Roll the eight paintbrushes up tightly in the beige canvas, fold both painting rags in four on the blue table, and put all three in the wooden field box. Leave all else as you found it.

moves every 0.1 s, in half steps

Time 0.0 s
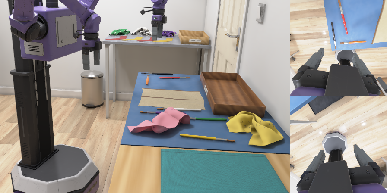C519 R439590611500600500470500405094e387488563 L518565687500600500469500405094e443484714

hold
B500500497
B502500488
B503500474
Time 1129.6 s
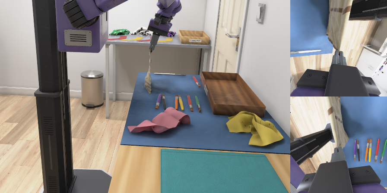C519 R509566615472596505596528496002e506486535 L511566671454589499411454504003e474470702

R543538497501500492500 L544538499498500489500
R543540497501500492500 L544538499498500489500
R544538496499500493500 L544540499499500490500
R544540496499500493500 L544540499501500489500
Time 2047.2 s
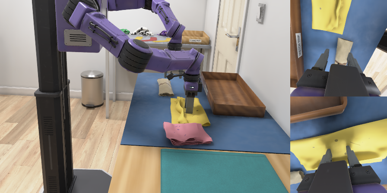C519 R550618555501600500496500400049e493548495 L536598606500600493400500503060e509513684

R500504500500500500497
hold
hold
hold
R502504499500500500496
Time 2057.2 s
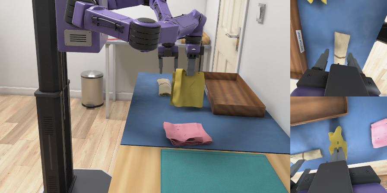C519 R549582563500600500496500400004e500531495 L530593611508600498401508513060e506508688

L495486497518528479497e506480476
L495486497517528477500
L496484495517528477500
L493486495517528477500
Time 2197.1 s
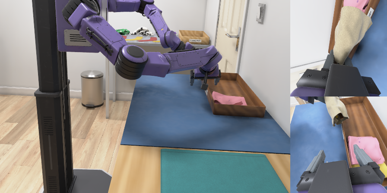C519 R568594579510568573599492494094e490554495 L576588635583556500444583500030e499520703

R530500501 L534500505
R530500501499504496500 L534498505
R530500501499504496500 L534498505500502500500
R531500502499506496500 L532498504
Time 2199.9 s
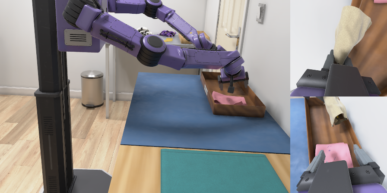C519 R603599583531568567595476481094e506549523 L616591636581559498441581502030e509522682

R515508505 L518506500
R514506504500502497500 L516506500
R511504504 L513504499
R510504502500502497500 L511504501
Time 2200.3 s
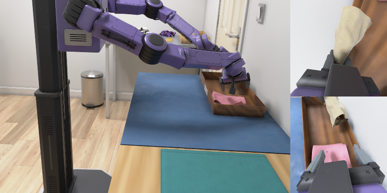C519 R605600584532567567595475480094e507548527 L619592637581559498441581502030e510523679

R507502502 L509502498
R504502502
L503500500
hold
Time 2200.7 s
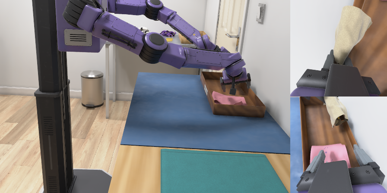C519 R606600584533567566594474479094e507548529 L620593636581558498442581502030e511524678

R500500500
L500498500
hold
hold
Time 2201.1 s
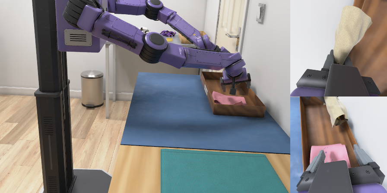C519 R606600584533567566594474479094e507548529 L620593637581558498442581502030e511524678

hold
hold
hold
hold
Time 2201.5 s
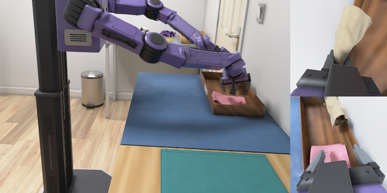C519 R606600584533567566594474479094e507548529 L620593637581558498442581502030e511524677

hold
hold
hold
hold
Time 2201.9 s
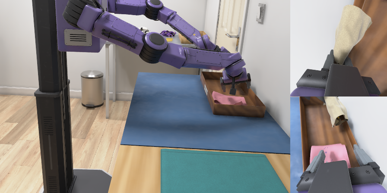C519 R606600584533567566594474479094e507548529 L620593637581558498442581502030e511524677

hold
hold
hold
hold
hold
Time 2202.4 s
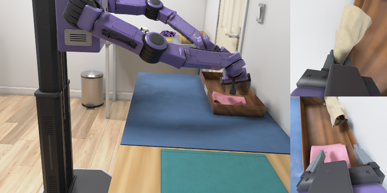C519 R606600584533567566594474479094e507548529 L620593637581558498442581502030e511524677

hold
hold
hold
hold
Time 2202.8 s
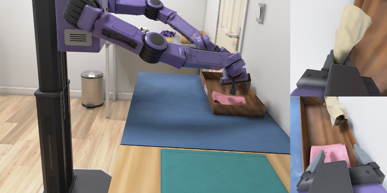C519 R606600584533567566594474479094e507548529 L620593637581558498442581502030e511524677

hold
hold
hold
hold
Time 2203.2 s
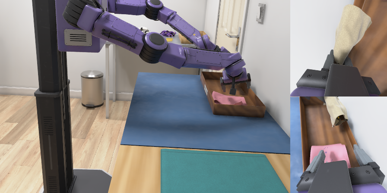C519 R606600584533567566594474479094e507548529 L620593637581558498442581502030e511524677

hold
hold
hold
hold
hold
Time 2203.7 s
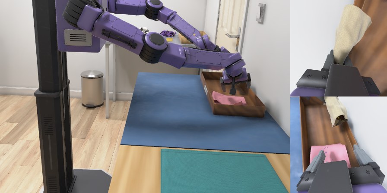C519 R606600584533567566594474479094e507548529 L620593637581558498442581502030e511524677

hold
hold
hold
hold
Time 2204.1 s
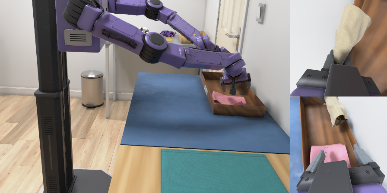C519 R606600584533567566594474479094e507548529 L620593637581558498442581502030e511524677

hold
hold
hold
hold
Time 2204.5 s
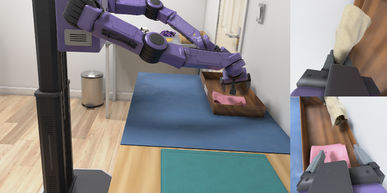C519 R606600584533567566594474479094e507548529 L620593637581558498442581502030e511524677

hold
hold
hold
hold
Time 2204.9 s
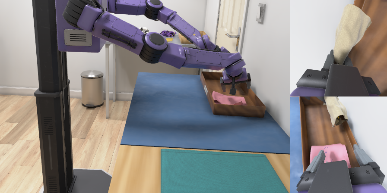C519 R606600584533567566594474479094e507548529 L620593637581558498442581502030e511524677

hold
hold
hold
hold
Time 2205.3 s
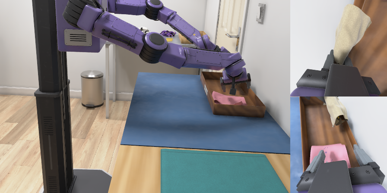C519 R606600584533567566594474479094e507548529 L620593637581558498442581502030e511524677

hold
hold
L500500500
hold
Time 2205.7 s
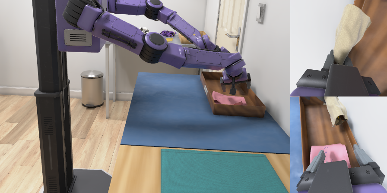C519 R606600584533567566594474479094e507548529 L620593637581558498442581502030e511524677

L503504500
L504506499
L507508499
L507510499500502500500
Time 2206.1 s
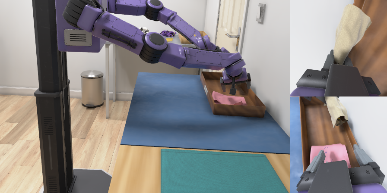C519 R606600584533567566594474479094e507548529 L621594636581558498442581502030e511525676

L507512499
L507512499
L507512499
L507512499
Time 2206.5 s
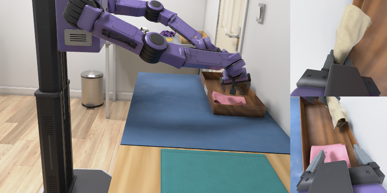C519 R606600584533567566594474479094e507548529 L622596636581559497441581502030e511527674

L506512500500502500500
L504514502
L503514500
L503514500
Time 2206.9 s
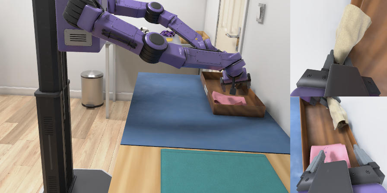C519 R606600584533567566594474479094e507548529 L623599636581559496441581503030e511528672

L504512499
L503514500
L503514500
L502514499
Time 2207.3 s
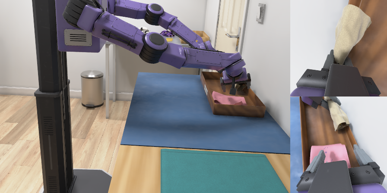C519 R606600584533567566594474479094e507548529 L623601636581559496441581503030e511531670

L502512499
L502514499
L501512502
L500512500
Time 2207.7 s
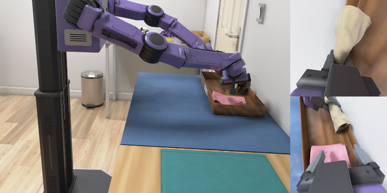C519 R606600584533567566594474479094e507548529 L624604636581559496441581503030e511532669

hold
L500504500
hold
hold
